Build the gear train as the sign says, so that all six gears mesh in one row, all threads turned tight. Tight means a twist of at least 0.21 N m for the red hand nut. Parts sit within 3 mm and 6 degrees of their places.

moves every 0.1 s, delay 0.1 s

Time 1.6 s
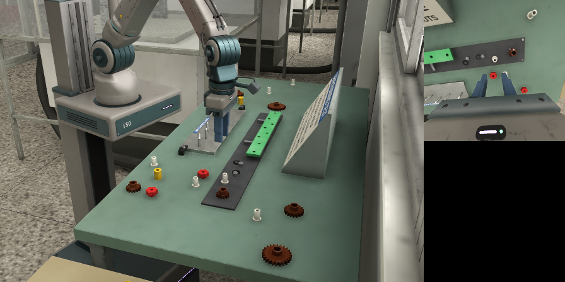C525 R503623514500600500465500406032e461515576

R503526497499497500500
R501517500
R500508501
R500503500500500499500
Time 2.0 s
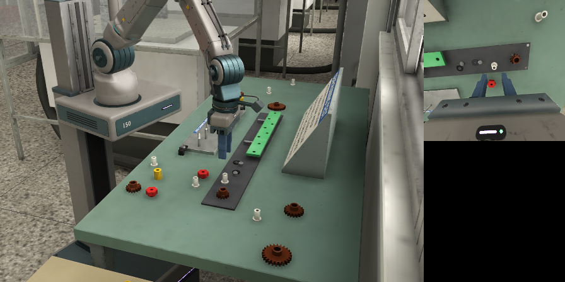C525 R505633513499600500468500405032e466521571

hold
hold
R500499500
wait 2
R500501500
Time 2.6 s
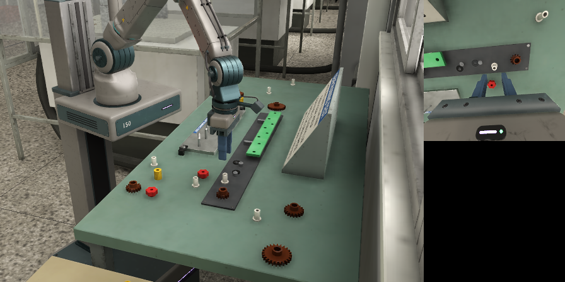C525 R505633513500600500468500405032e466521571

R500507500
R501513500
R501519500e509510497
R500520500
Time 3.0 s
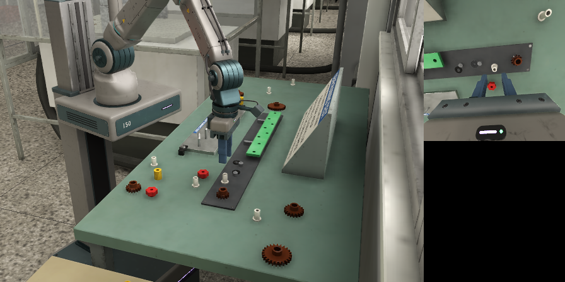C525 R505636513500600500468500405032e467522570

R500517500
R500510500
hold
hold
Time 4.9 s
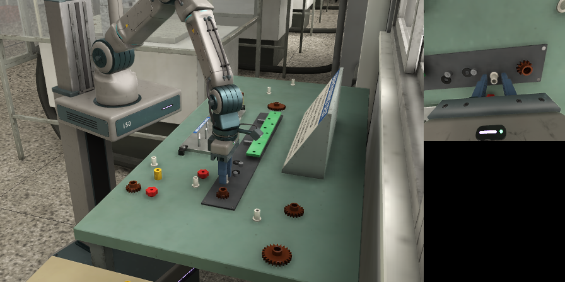C525 R505651512500600500468500405032e472531565

R500500500
hold
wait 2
R500491500
R500482501
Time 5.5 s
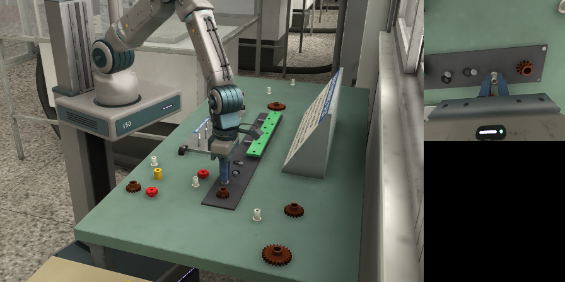C525 R505651512500600500469500405013e472531565

R499471506
R497466514
R494466527
R491472539
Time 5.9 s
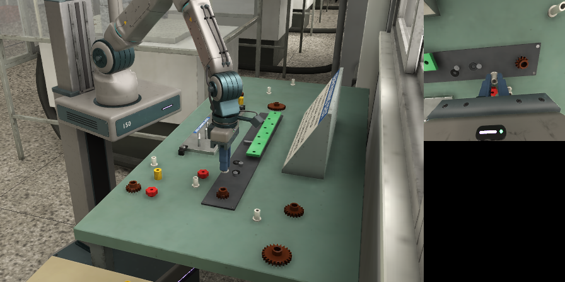C525 R505641515500600500469500405013e469524570

R489481547
R489488550
R489495551
R489498552
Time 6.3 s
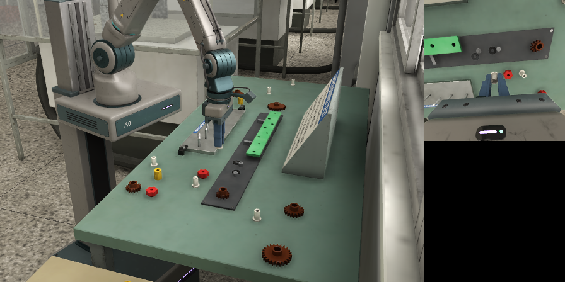C525 R501633532501600500469500405013e462513582

R488500552
R488500552
R488500552
R489500551500500501500
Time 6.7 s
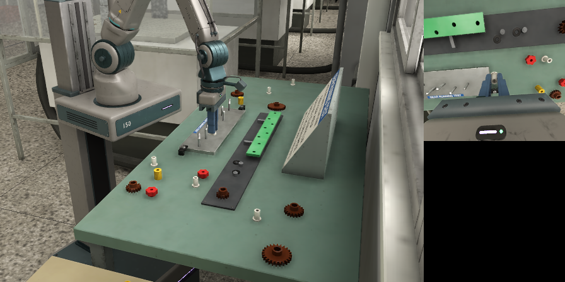C525 R496632554501600500469500405013e456506593

R489500549
R490502545
R491507536
R494512524
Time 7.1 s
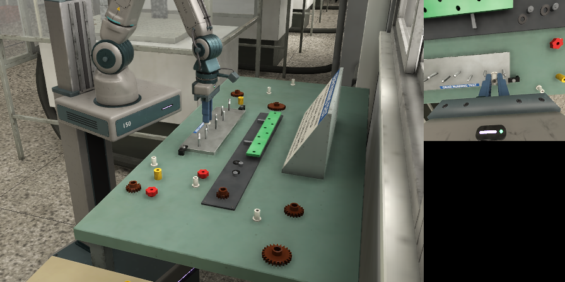C525 R492633574500600499469499405013e450502602

R498512512
R499510504
hold
R500502499
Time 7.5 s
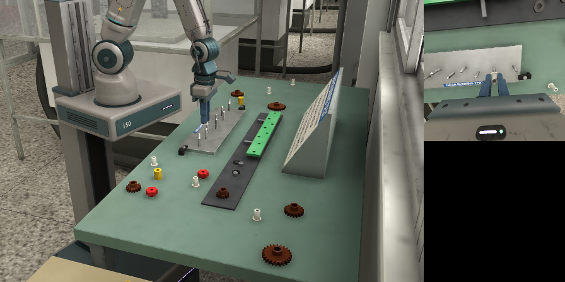C525 R490637580500600500469500405013e452503604

hold
hold
R500500500
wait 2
R501501500
R502503501
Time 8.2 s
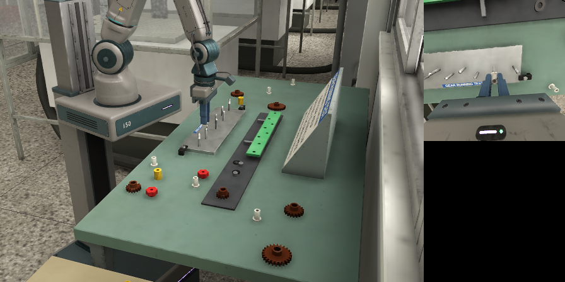C525 R490638580500600500469500405013e453503603

R502507501e509504501
R501511500e512505500
R500513500
R499513499
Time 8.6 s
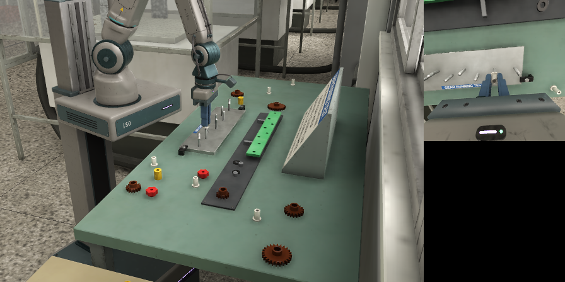C525 R491640580500600500469500405013e456504603

R499513500
R499513500
R499513500
R499512500
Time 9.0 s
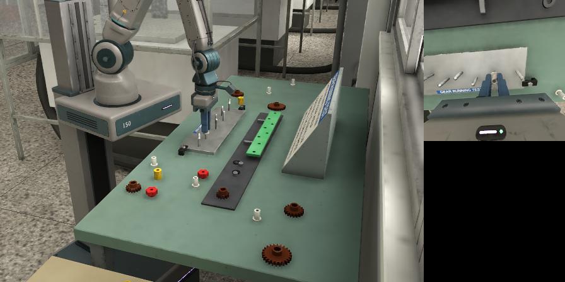C525 R491646580500600500469500405013e461507601

R499510500
R499507500
R499504500
hold
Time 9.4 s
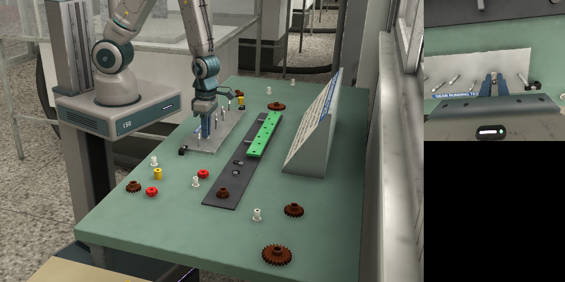C525 R491650580500600500469500405013e464510599

hold
hold
R499499500500500500510
R499498500500500500509
hold
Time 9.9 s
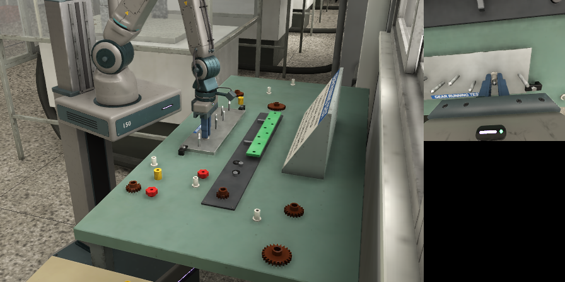C525 R491650580500600500469500405014e464510599

R500497500
R501491500
R500483499
R500472497
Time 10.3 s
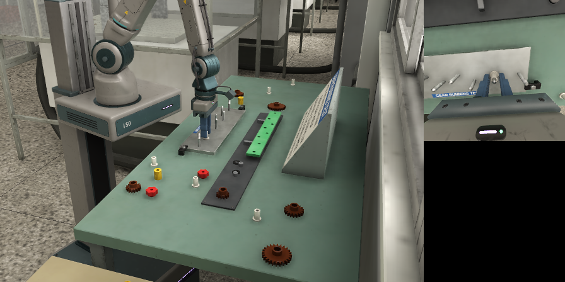C525 R490648580500600500469500405022e463509600

R499466490500501500510
R499474474
R497487456
R496497445
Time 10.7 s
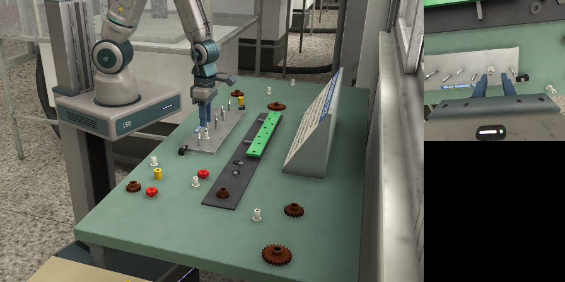C525 R490637576500600500468500405032e453503602

R495499444
R495500445
R496500445
R496501444
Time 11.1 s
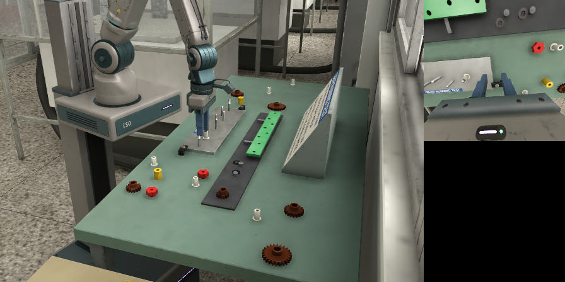C525 R488636554500600500468500405032e455506591

R495500444e507513472
R495500444e507514472
R496501445e506516471
R496507448e506518469
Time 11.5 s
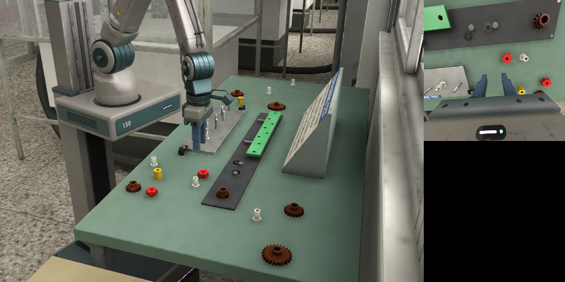C525 R487636531500600500468500405032e457511580

R496512454e507521469
R498518466e507520474
R499521479e507518480
R500518491e506512487
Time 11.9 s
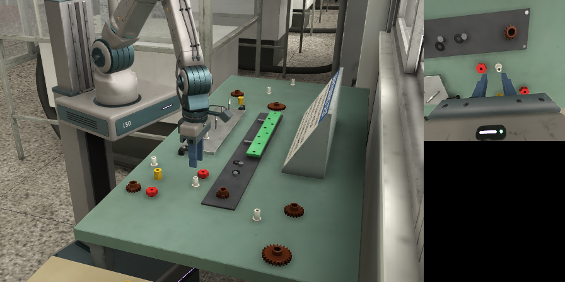C525 R485640512499600500468500405032e460519568

R499512497e503507493
R500505500e501503498
Re500501500
hold
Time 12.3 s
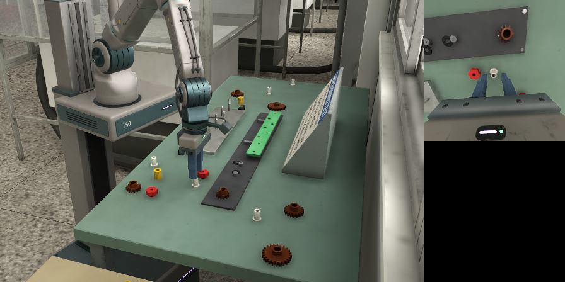C525 R485646510500600500468500405032e461522564

hold
hold
R500509501
R500518501
R499519501
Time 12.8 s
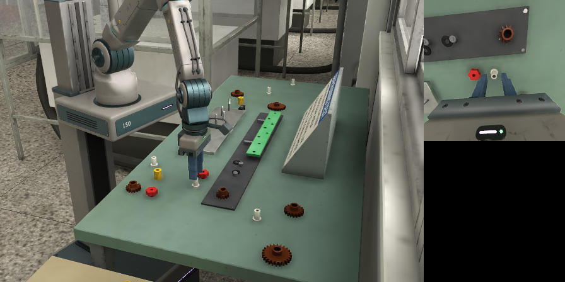C525 R485648510500600500468500405032e462523564

R500513500
hold
R500502500
hold
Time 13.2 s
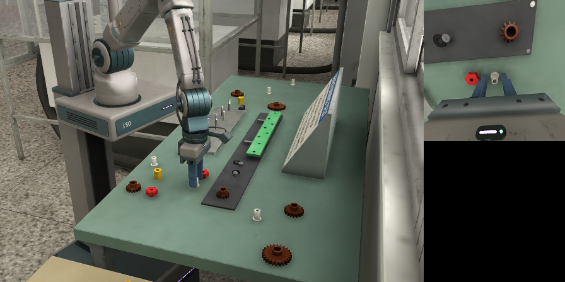C525 R485653510500600500468500405032e463526561

R500500500500500500468
R500500500
hold
hold
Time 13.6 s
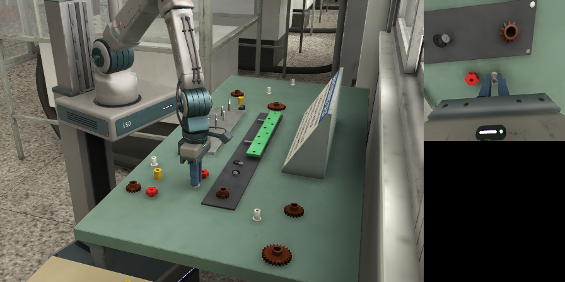C525 R485653510500600500468500405013e463526561

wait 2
R500491500
R500480501
R500469506
R501464514
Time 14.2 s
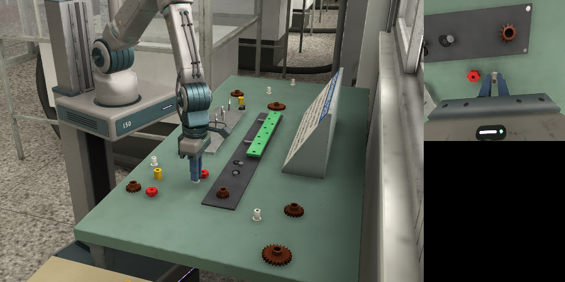C525 R485648510500600500468500405013e462524563

R503464529
R504469542
R504479551
R504488554
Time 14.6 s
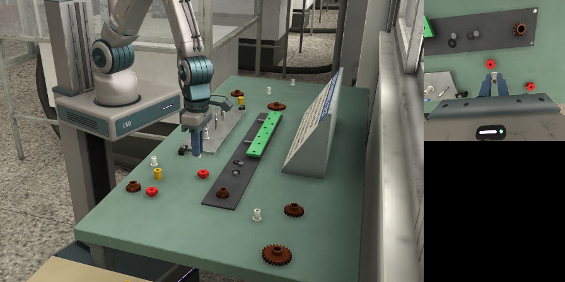C525 R486634523500600499468499405013e457513574

R505495555
R505498556
R505500556e495489530
R504500557e494490529
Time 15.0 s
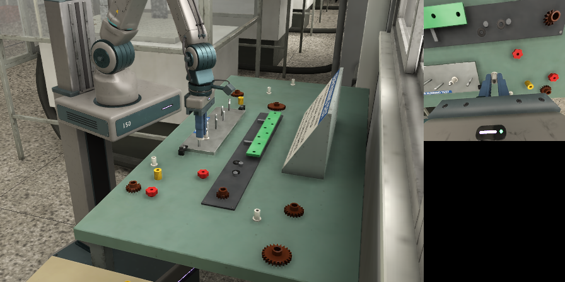C525 R488632546500600499468499405013e453506588

R504500556e493491528
R504500556
R505500556
R505500556
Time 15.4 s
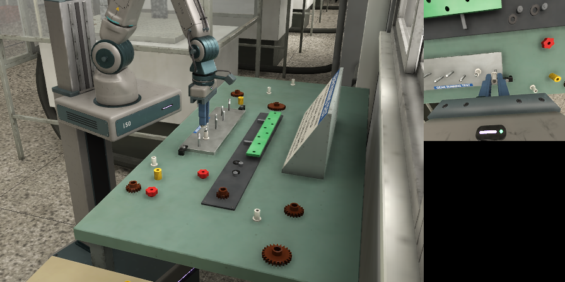C525 R490632569500600500468499405013e451502599

R504501554
R504502549
R503509535
R502516521
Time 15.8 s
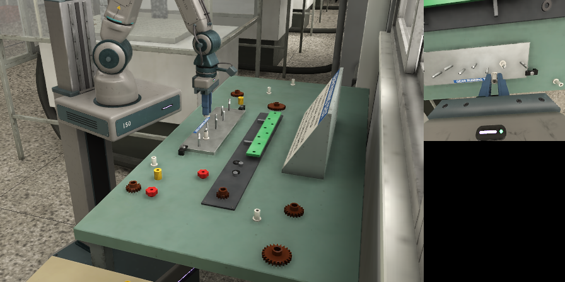C525 R492633590500600500468499405013e448501608

R501517509
R500512503
hold
hold
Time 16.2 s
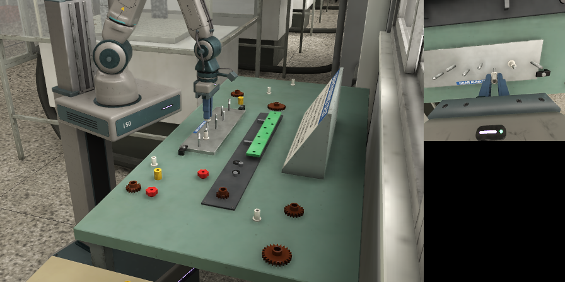C525 R492639593500600500468500405013e453503610

hold
R500500500
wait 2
R500503500
R501507500
R501511500
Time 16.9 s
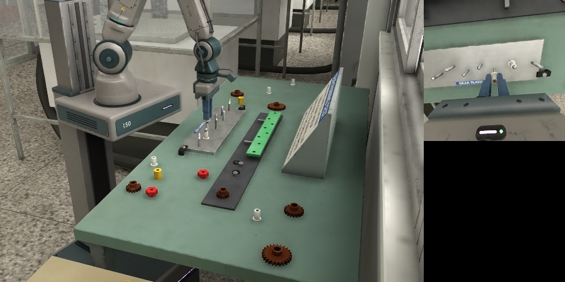C525 R492640593500600500468500405013e454503609

R500512500
R499513500
R500513500
R500513500
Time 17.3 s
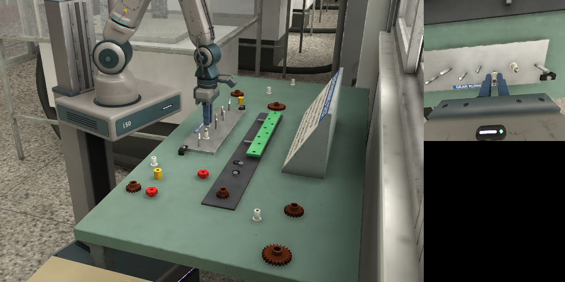C525 R492645593500600500468500405013e459505608

R500512500
R500510500
R500507500
R500504500
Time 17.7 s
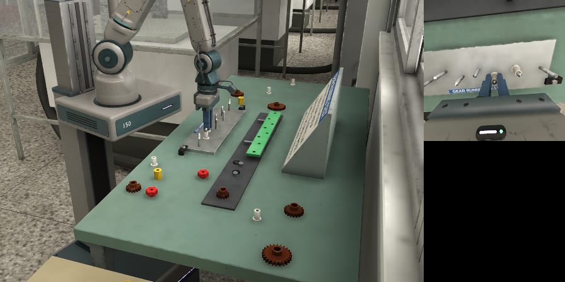C525 R492649593500600500468500405013e463508606

hold
hold
R500499500500500500510
R500499500500500500509
R500498500
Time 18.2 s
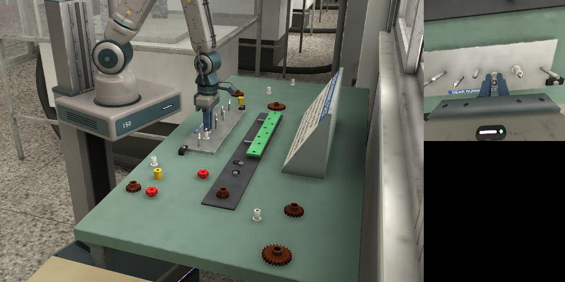C525 R492650593500600500468500405017e464509606

R500497500
R500490500
R499482499
R496471495
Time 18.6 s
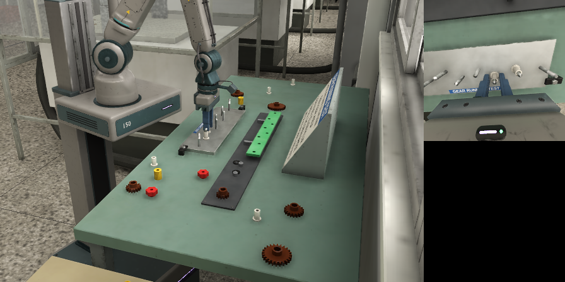C525 R492648593500600500468500405022e463508607

R491466488500500500510
R482474474
R472488459
R467498450
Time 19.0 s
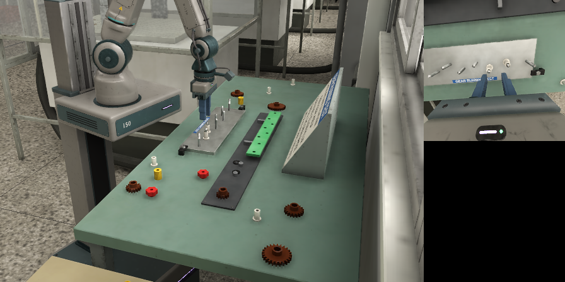C525 R488636588500600500469500405032e450501607

R466501449
R466500450
R466500450e493501478
R465500450e493502477
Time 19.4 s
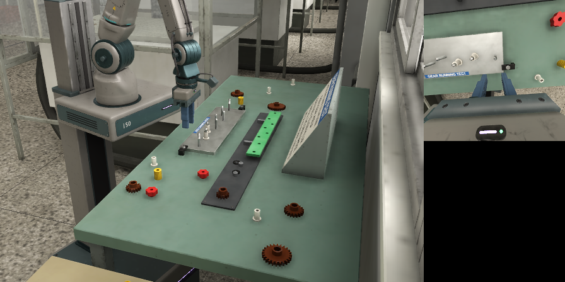C525 R475636568500600500468500405032e445500597

R464501452e493503475
R464505455e494505472
R467511460e498508470
R475518471500500500500e502511470
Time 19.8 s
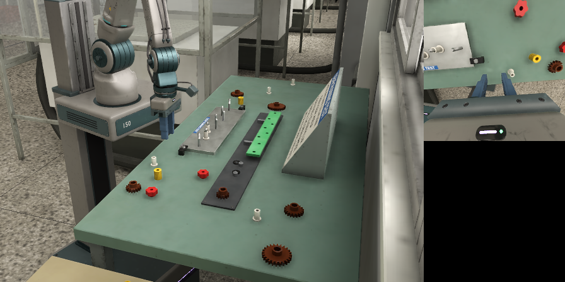C525 R460637548500600500468500405032e442501587

R484522482
R492519493
R497513498
hold
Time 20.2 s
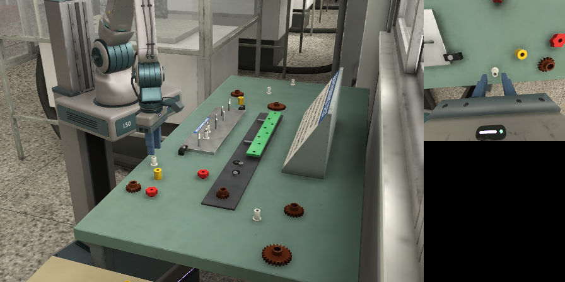C525 R453644540500600501468501405032e443506575

hold
hold
R500500500
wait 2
R499509500
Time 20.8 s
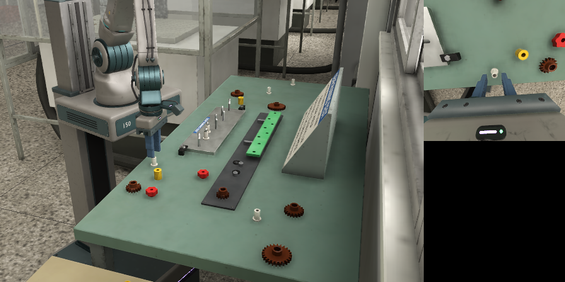C525 R453646540500600500468500405032e443507574

R498517501
R498519500
R499513500
R500506500
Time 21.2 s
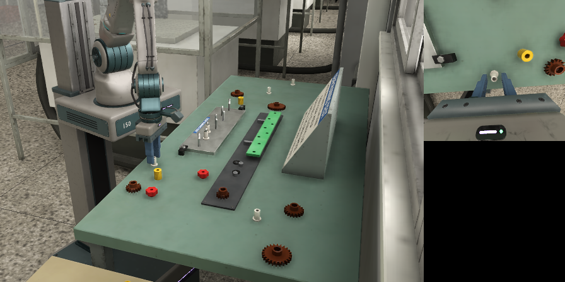C525 R452652540500600500468500405032e445510569

hold
hold
R500500500500500500468
hold
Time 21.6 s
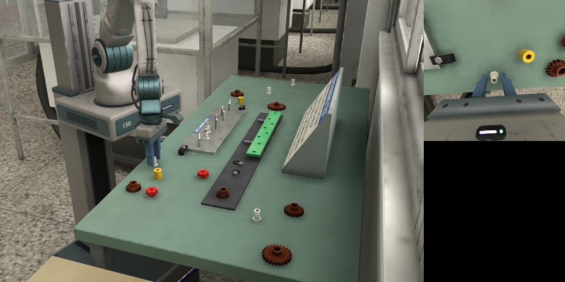C525 R452653540500600500468500405032e445511567

hold
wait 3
R500491501
R502481502
R508470507
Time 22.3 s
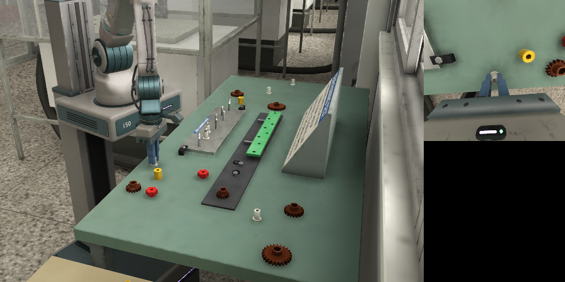C525 R452652540500600500468500405013e445510568

R514465514
R523466523
R530471532
R534479538
